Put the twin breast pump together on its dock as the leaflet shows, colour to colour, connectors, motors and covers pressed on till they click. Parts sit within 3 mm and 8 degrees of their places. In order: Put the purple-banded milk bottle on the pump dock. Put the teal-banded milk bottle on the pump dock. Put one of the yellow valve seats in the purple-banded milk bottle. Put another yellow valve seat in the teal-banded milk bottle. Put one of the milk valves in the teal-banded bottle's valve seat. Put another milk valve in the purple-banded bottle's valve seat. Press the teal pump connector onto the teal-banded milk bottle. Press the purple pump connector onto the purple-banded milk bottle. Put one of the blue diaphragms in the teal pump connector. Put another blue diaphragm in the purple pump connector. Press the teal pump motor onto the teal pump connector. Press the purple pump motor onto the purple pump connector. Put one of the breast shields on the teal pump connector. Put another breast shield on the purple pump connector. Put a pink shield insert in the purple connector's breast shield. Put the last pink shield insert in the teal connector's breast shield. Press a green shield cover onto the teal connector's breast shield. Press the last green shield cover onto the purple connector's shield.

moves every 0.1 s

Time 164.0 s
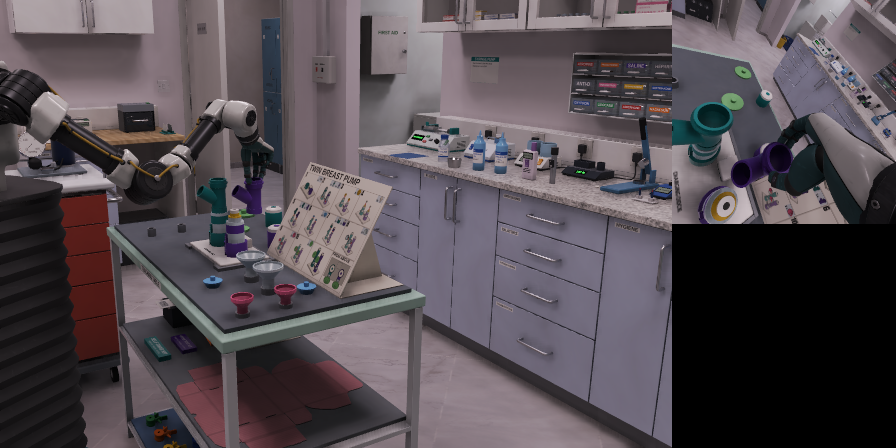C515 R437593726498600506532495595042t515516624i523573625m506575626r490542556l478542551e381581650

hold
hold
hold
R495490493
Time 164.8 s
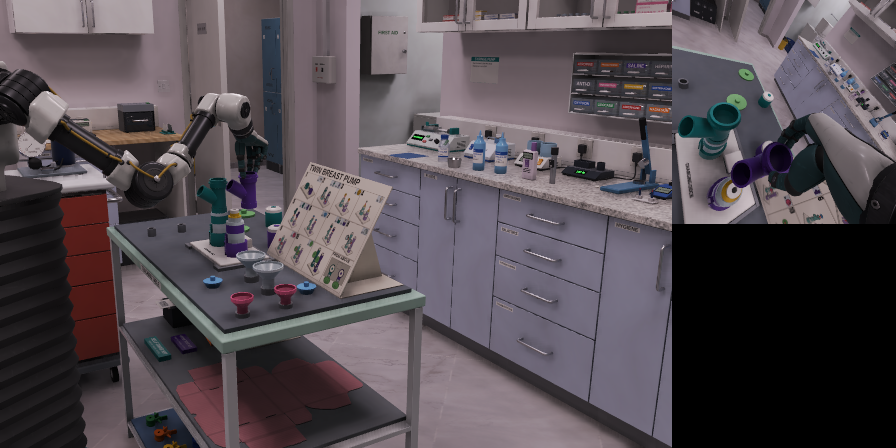C515 R433587720499600506531495595042t515516624i523573625m506575626r490542556l478542551e383581642

R480484481497497499500
R481489483497497499500
R483493486498498500500
R488500491499498500500
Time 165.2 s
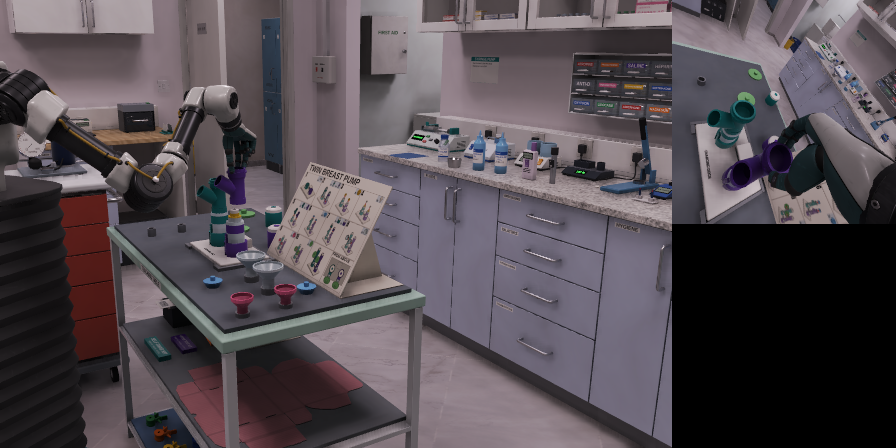C515 R426583713500600502527498596042t515516624i523573625m506575626r490542556l478542551e385581634

R493504494499499500500
hold
R498500500t502529493m500483494r500501499
hold
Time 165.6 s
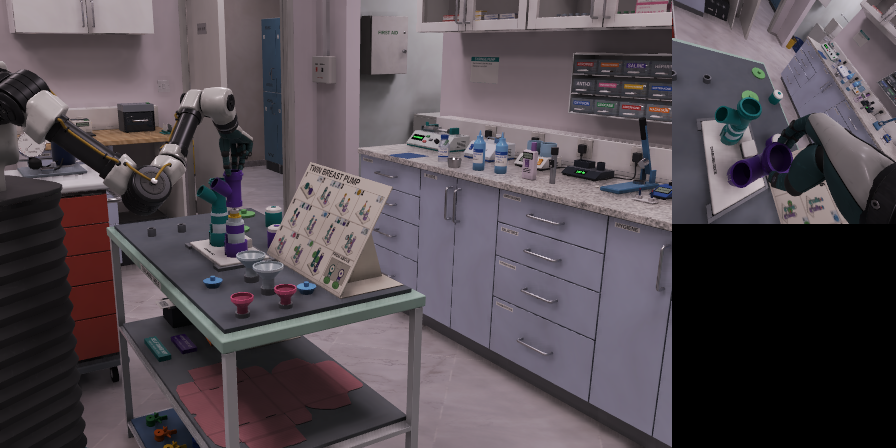C515 R425584711500600501526499597042t515516624i523573625m506575626r490542556l478542551e385582632

hold
hold
R498501499
R498505499500500499500
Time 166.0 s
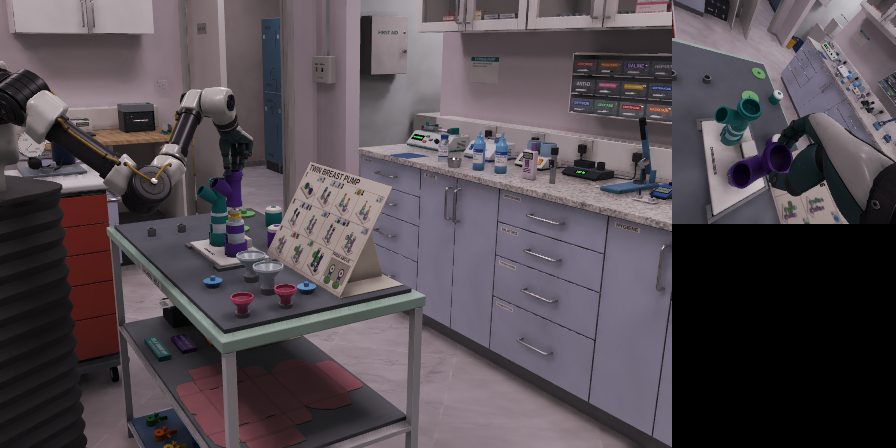C515 R424585711500600501526499597042t514516624i523573625m506575626r490543556l478542551e385582632

R499507499
R499505500
R498505500
R498506500
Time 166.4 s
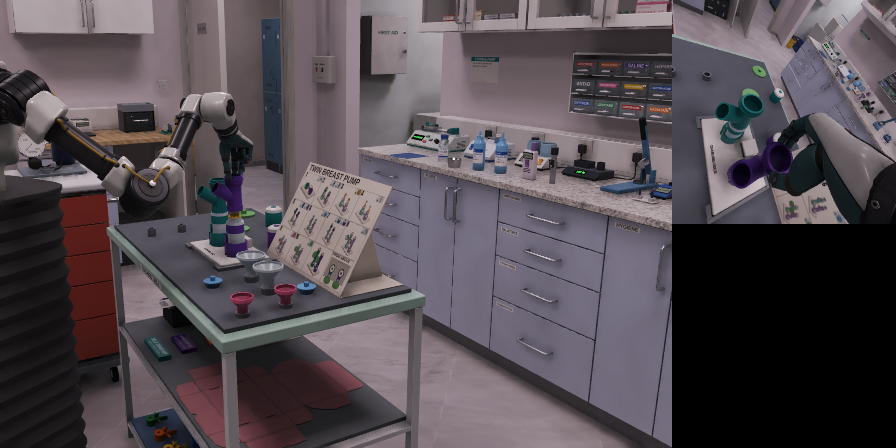C515 R425588711501600501526498597042t514516624i523573625m506575626r490543556l478542551e384583631

R498510500
R499514500
R498515500
R499513499
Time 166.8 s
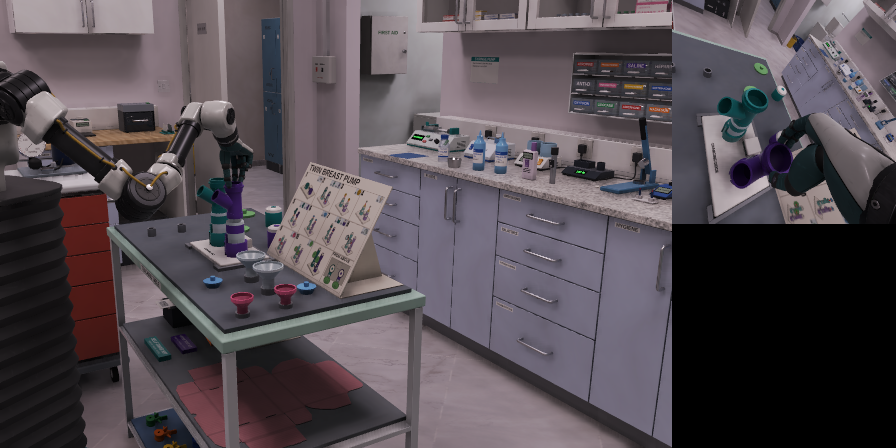C515 R424594711501600501526498597042t514516624i523573625m506575626r490543556l478542551e382586629

R499506499
hold
hold
hold
R498506499499500501500
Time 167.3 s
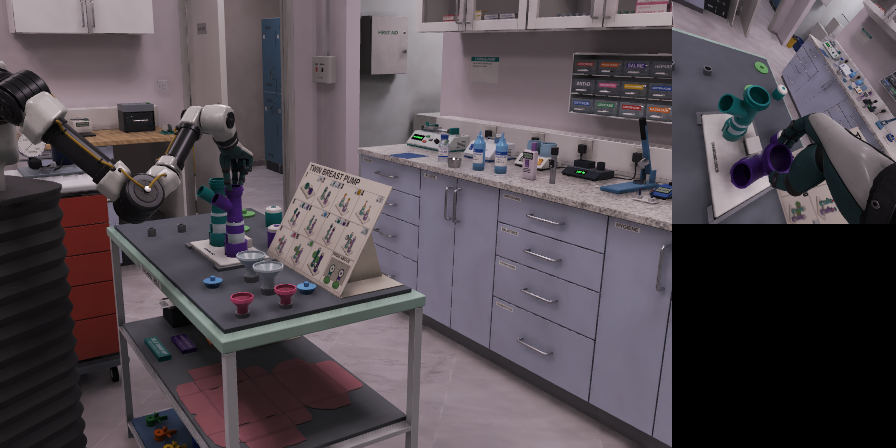C515 R425595711501600502526498597042t514516624i523573625m506575626r490543556l478542551e381586628

R497512498498501502500
R496516496497501503500
R496521496496500504500t503530493i499486497m500484496
hold
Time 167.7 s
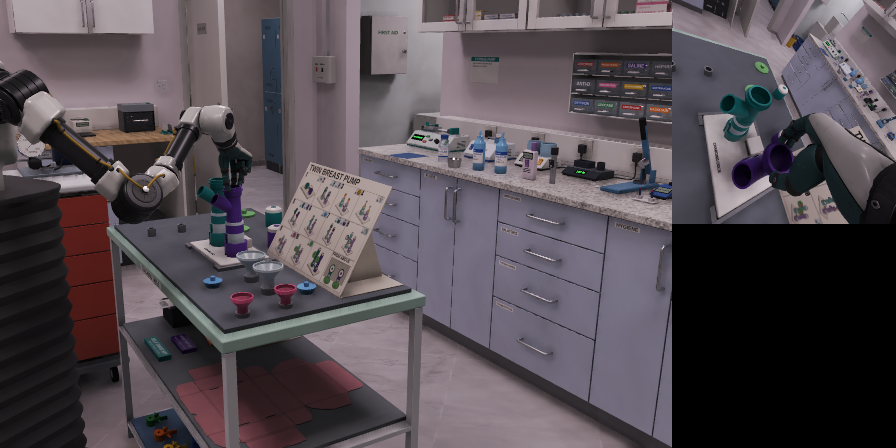C515 R424596711500600502527498596042t514516624i523573625m506575625r490543556l478542551e381586628

hold
R500513497497500501500
R501506498498500500500
R501500500499500500500
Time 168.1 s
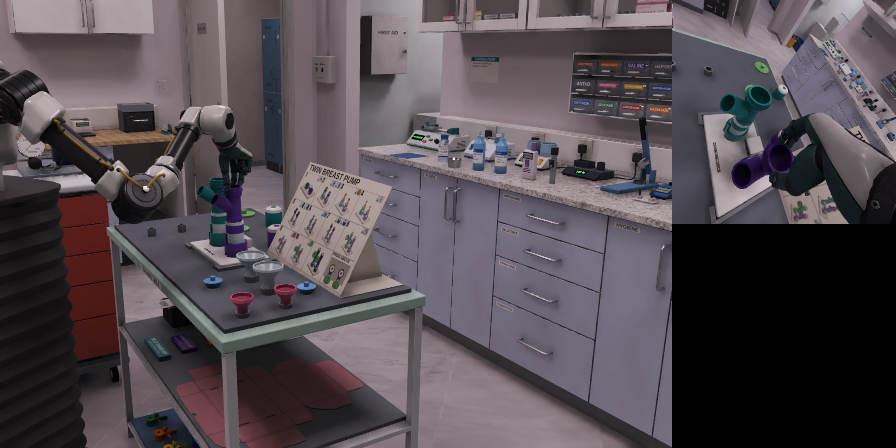C515 R424595711501600502527498596042t514517624i524573625m506576625r490543556l478542551e381586628

R500494501500501500500
R499493501
R498494500500500499500
hold
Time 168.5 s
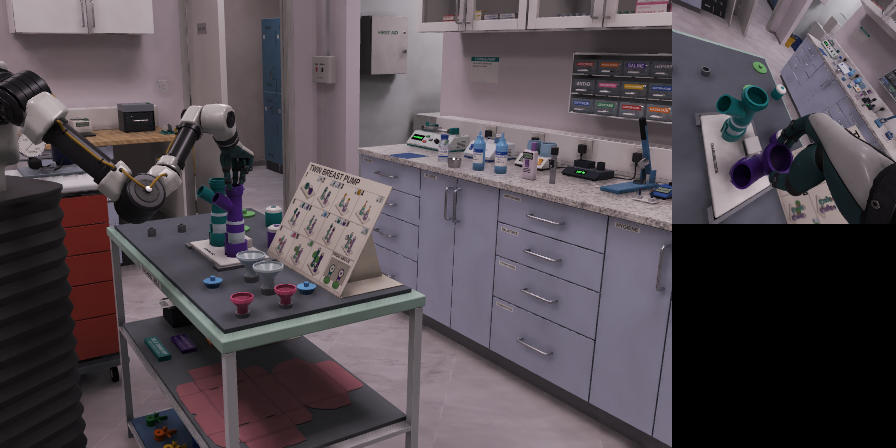C515 R425594711501600502527498596042t514517624i524573625m507575626r490543556l478542551e382586628

hold
hold
R498500500500502500500
R498502501499503499500
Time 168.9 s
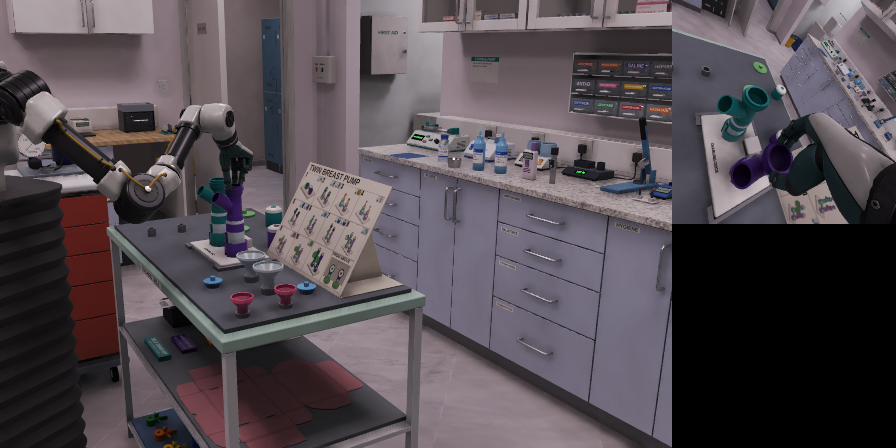C515 R425594711501600502528498596042t514517624i524573625m507575626r490543556l478542551e381586628

R498502501
hold
hold
hold
hold
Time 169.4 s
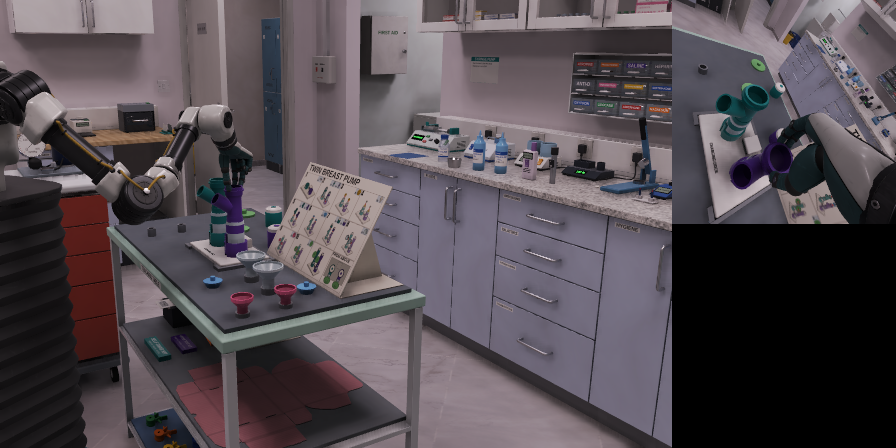C515 R424595711502600501529498596042t514517624i524573625m507575626r490543556l478542551e380587629

hold
R499500500
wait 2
R498506499499500501500
R497513497498500502500t504529493m499483494
R496518496497500503500
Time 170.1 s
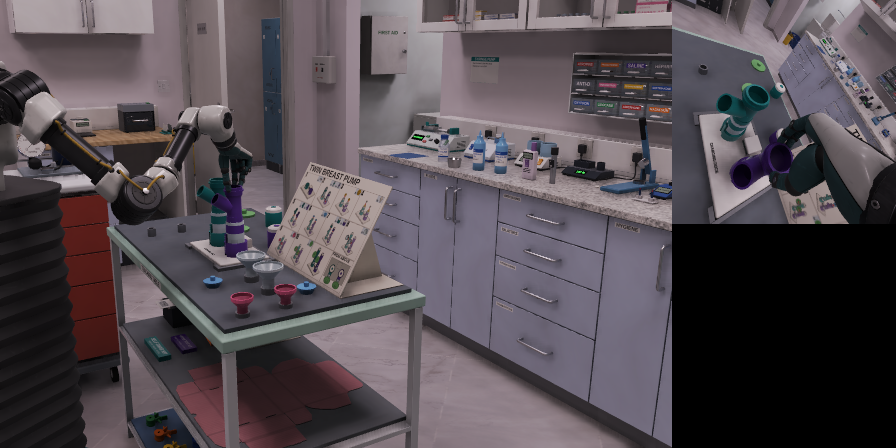C515 R424596711502600502529498596042t513517624i524573625m506575625r490543556l478542551e380587629

R496523496496500504500
R497523497495500504500
R498523496
R499523496
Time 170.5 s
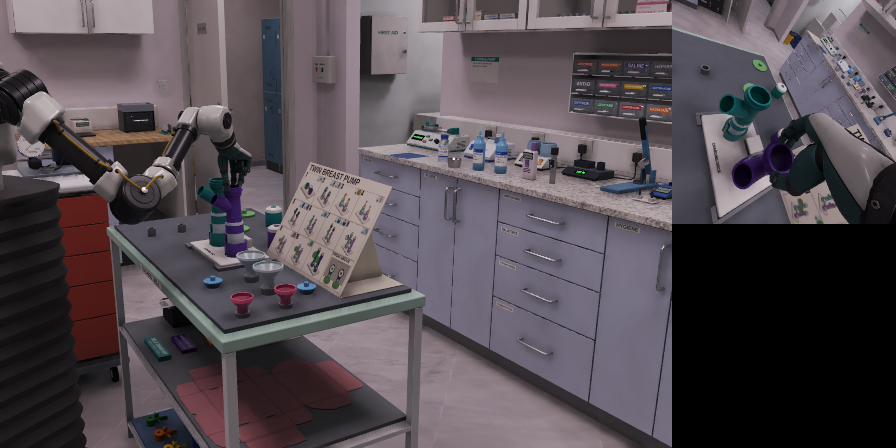C515 R424596711501600501529498596042t513517624i524573625m506576624r490543556l478542551e380587629

R499522496496500503500
R500515497497500502500
R500508498498500501500
R501501500499500500500
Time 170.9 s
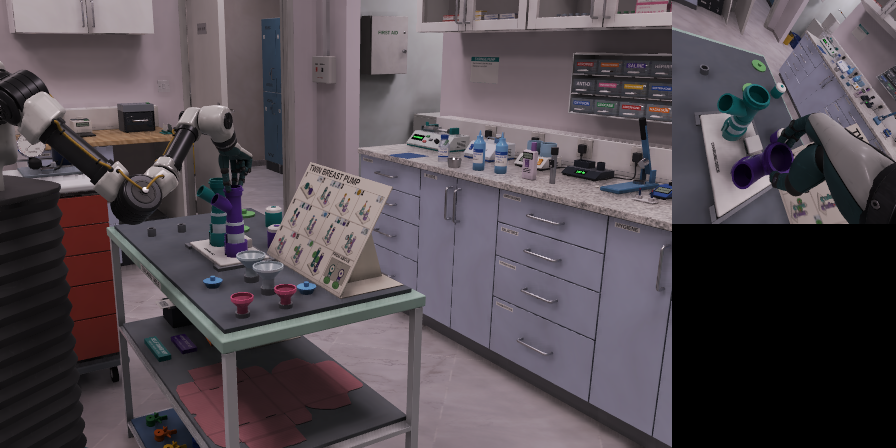C515 R424596710501600502529498596042t513517624i524573625m506576625r490543556l478542551e381587628

R501495501500501499500
R500494501
R498494501500500499500
hold
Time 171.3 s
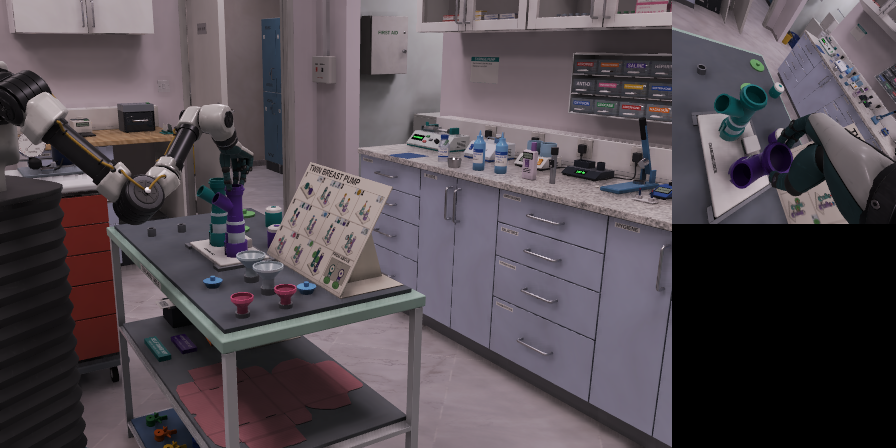C515 R425595711502600502530498595042t514517624i524573625m506575626r490543556l478542551e381587629

hold
hold
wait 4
R498500500500499500500
R498502501499498500500t502529493m500484495
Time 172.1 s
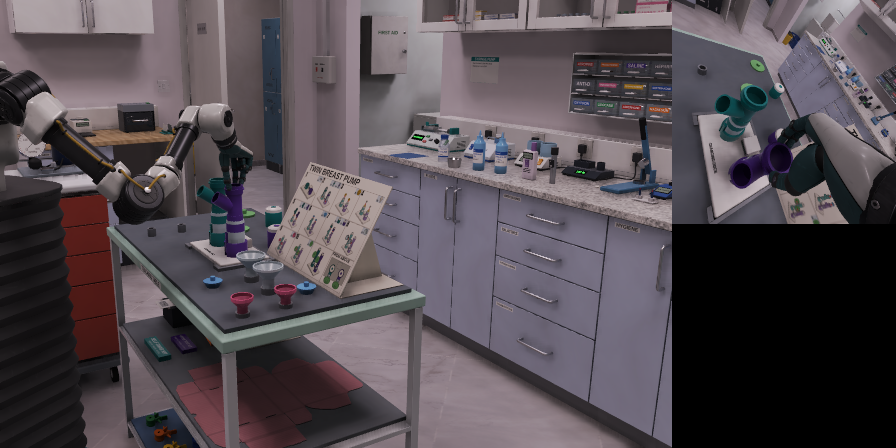C515 R425594711502600502529498596042t514517624i524573625m506575626r490543556l478542551e381587629

R498502500
hold
hold
hold
hold
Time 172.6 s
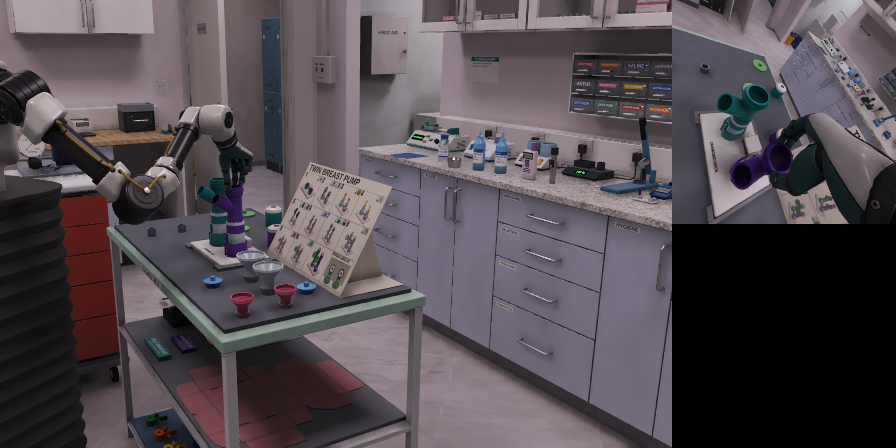C515 R424595711502600501528498596042t513517624i524573625m507575626r490543556l478542551e381587629

R498500500
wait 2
Rt502515498i499493499m500491498
R499499499t501500500i500500501m500499500
Rt500498500i500502500m500502500
R498498500t500496500i500504500m500505500
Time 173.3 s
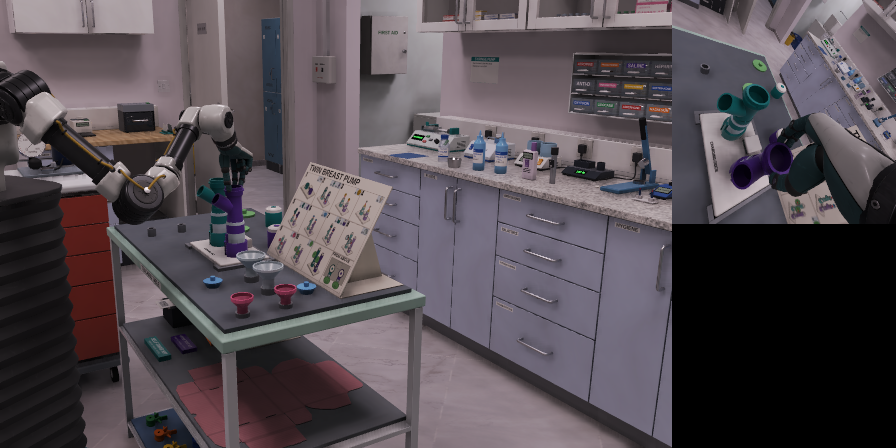C515 R424595711502600501528498596046t513515624i524575626m507577626r490543556l478542551e381587629

Rt500491499i500511499m500511499r500499502l500499501
Rt501489500i500515499m500513499r500497503l500498504
R499498500t502493500i500510500m500508500r500498506l500499503
Rm500503500r500499504l501499505
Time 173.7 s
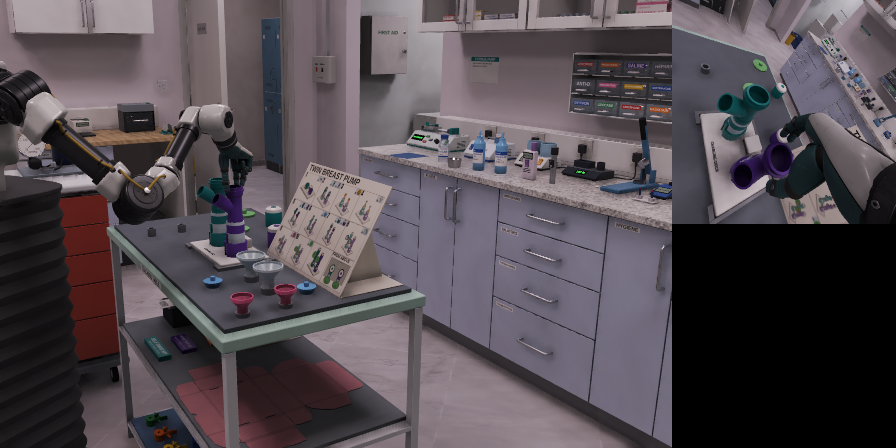C515 R424595711502600501528499596069t514505624i524589625m507589625r490540560l478540554e380587629

Ri500499500l501499504
Rt501501500m500499500r500500502l501499504
Rt500501500r500500502l500500502
Rr500500502l500500502
R499497500r500500502
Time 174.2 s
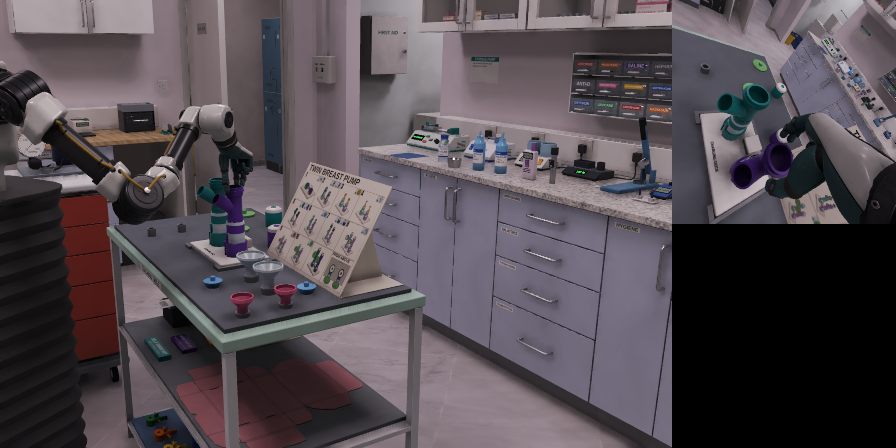C515 R424595711502600501528499596067t515506624i524587625m507588625r490541564l478539559e381587629

Rr500500502
Rr500500502
R498499500
hold
R500494499t500512500i500487500m500488500
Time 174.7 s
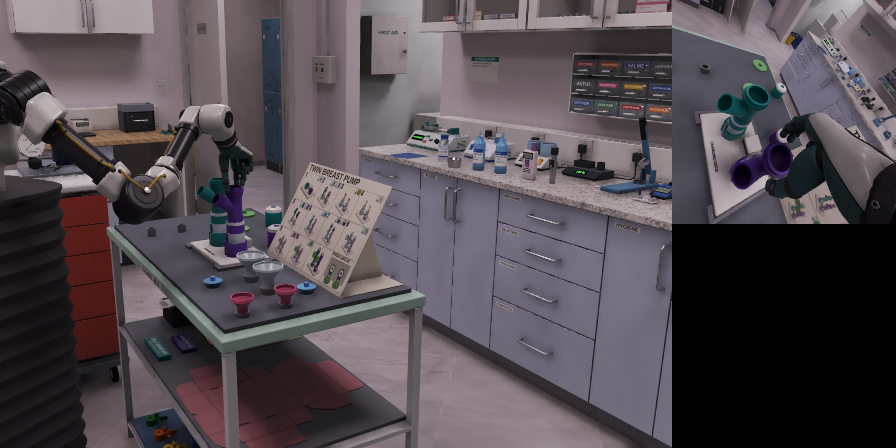C515 R424595711502600501528499596066t515506624i524587625m507588625r490541566l479539560e381587629

R503485497499501500500t500513500
R512481490498502501500t500512500i499488500m500488500
R523486481496503503500t500510500
R533493472495505504500t500503500i500495500m500494500
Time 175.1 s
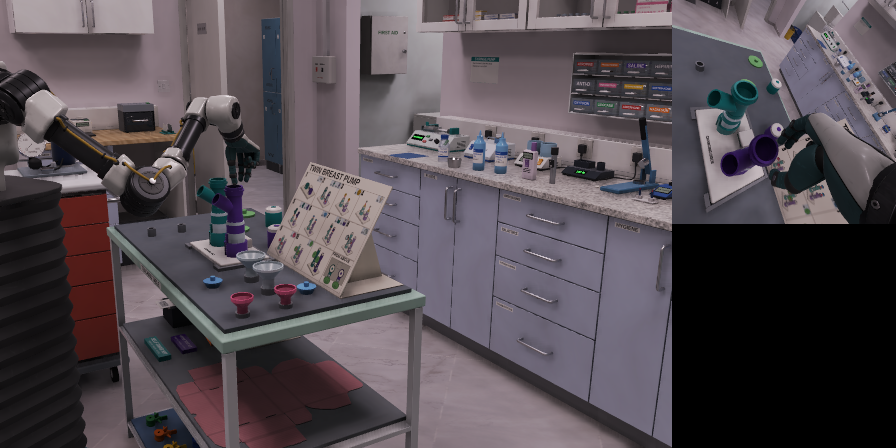C515 R431590706499600497531503595038t515521624i523573625m507574626r490541566l479539560e385582628

R539497466495506505500t500502500i500496500m500495500
R541499462495507505500i500499500m500499500
R540503459496508505500t501507499i500497500m500497499l500500499
R538508459497508505500t500503500i500499500m500499500l501500500
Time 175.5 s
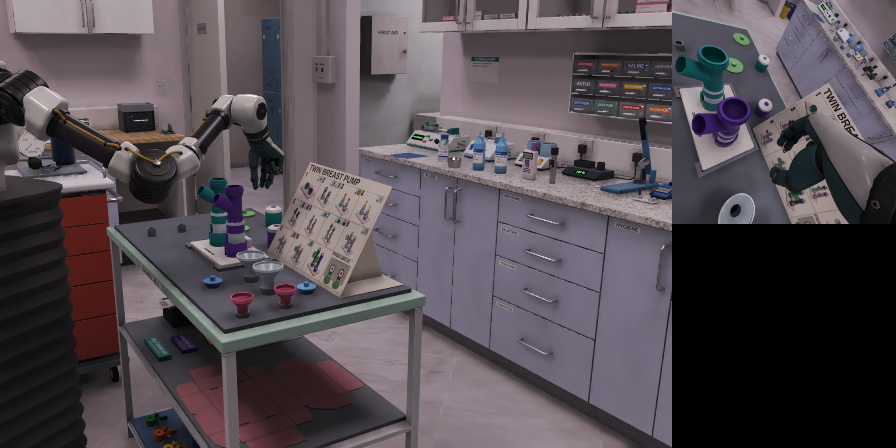C515 R448591690491599491540512591030t515524624i524570625m507570625r490541566l478539559e393571618

R536514459498509504500t501508498i500496499m499494498r500500499l500500499
R535518458499509503500t500499500i500500501m499500500r500500501l501500500
R532522458499509502500i500501500m500501500
R530524458499509501500r500500501l500500501
